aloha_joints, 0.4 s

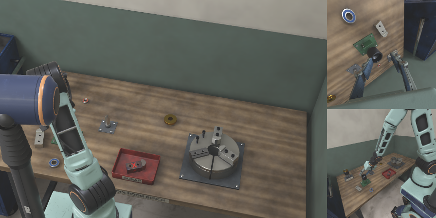R joints -56 22 -26 133 -33 -14 81, 464 278 176, 52 32 -79, 8 90 42, 62. Torso joints 396. Base. Camera -752 -324 1592, 68 11 -72, 18 -98 3
[-0.979, 0.392, -0.446, 2.324, -0.567, -0.241, 1.421, 0.45, 0.396, 0.000, 0.000, 0.000]

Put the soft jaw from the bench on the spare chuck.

[-1.230, 0.611, -0.537, 2.213, -0.378, -0.298, 1.189, 0.45, 0.396, 0.000, 0.000, 0.000]
